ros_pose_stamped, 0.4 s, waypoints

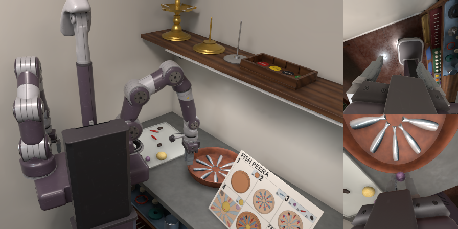R 37 -485 85, 2 1 -100, -99 16 -1, 26. L 292 128 137, -1 0 -100, -26 -97 0, 94. Base. Camera -1173 246 1118, 78 -40 -48, -45 -89 3
right_pose: {position: {x: 0.0366, y: -0.4852, z: 0.0853}, orientation: {x: -0.647, y: 0.762, z: -0.002, w: 0.009}}
right_gripper: {position: 0.0259}
left_pose: {position: {x: 0.2924, y: 0.1283, z: 0.1366}, orientation: {x: 0.991, y: -0.132, z: -0.003, w: 0.001}}
left_gripper: {position: 0.0940}
base: {forward: 0.0000, left: 0.0000, turn_left: 0.000}

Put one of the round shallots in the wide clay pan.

right_pose: {position: {x: 0.0052, y: -0.5144, z: 0.0707}, orientation: {x: -0.712, y: 0.702, z: 0.002, w: 0.002}}
right_gripper: {position: 0.0243}
left_pose: {position: {x: 0.2923, y: 0.1280, z: 0.1367}, orientation: {x: 0.991, y: -0.132, z: -0.003, w: 0.001}}
base: {forward: 0.0000, left: -0.0001, turn_left: 0.000}
